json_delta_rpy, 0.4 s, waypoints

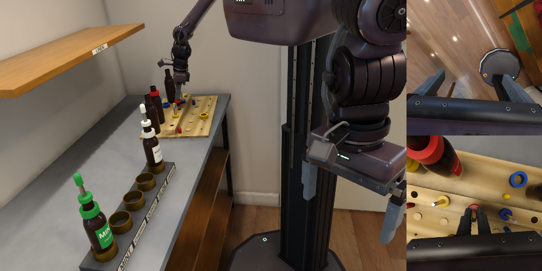R 4 -637 106, 21 -12 -97, -48 -88 0, 10. L 335 365 297, 0 0 -100, 0 -100 0, 110. Base. Camera 678 529 637, -49 -72 -49, -79 61 -11

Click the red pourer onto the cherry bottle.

{"right": {"position": {"x": 26.1, "y": -2.1, "z": 110.2}, "rotation": {"roll": 0.1, "pitch": -0.1, "yaw": 0.0}, "grip": 0.00}, "left": {"position": {"x": -0.5, "y": 0.7, "z": 0.0}, "rotation": {"roll": -0.1, "pitch": 0.0, "yaw": 0.0}}, "base": {"forward": -0.1, "left": 0.0, "turn_left": 0.0}}
